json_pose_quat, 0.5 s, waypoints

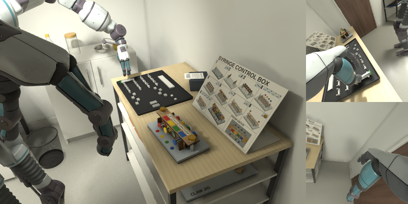R 591 -364 534, 0 0 -100, 100 0 0, 119, tips 21 -14 152, 30 130 154, 6 130 155. L 347 740 87, 1 0 -100, -52 85 0, 23, tips 22 -36 153, 34 -80 155, 9 -80 155. Base. Camera 769 -581 729, -16 82 -54, 99 15 -7
{"right": {"position": [0.591, -0.364, 0.534], "rotation": [0.000, -0.707, -0.708, -0.001], "gripper": 0.119, "thumb": [0.021, -0.014, 0.152], "index": [0.030, 0.130, 0.154], "middle": [0.006, 0.130, 0.155]}, "left": {"position": [0.347, 0.740, 0.087], "rotation": [0.004, -0.270, 0.963, -0.001], "gripper": 0.023, "thumb": [0.022, -0.036, 0.153], "index": [0.034, -0.080, 0.155], "middle": [0.009, -0.080, 0.155]}, "base": [0.000, 0.000, 0.000]}

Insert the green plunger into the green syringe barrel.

{"left": {"position": [0.348, 0.738, 0.033], "index": [0.034, -0.079, 0.154], "middle": [0.009, -0.080, 0.154]}}
